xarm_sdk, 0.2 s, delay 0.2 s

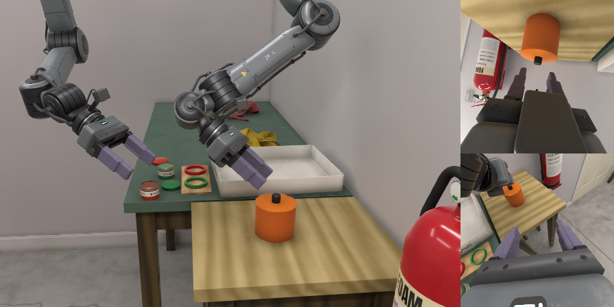R 356 6 157, 39 74 -54, 88 -47 0, 74. L 375 266 129, 34 71 -61, -90 44 0, 44. Base. Camera 1159 114 464, -94 10 -34, 10 99 1
right.set_servo_cartesian([356.5, 6.5, 156.5, -179.8, -57.0, 61.8])
right.set_gripper_position(667)
left.set_servo_cartesian([375.0, 265.7, 128.6, 179.7, 52.3, -116.0])
left.set_gripper_position(402)
base.move(0.0, 0.0, 0.0)

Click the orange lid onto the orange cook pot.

right.set_servo_cartesian([356.4, 6.5, 156.3, -179.8, -57.0, 61.8])
left.set_servo_cartesian([366.4, 248.8, 148.0, 180.0, 52.7, -115.8])
base.move(0.0, -0.1, 0.0)
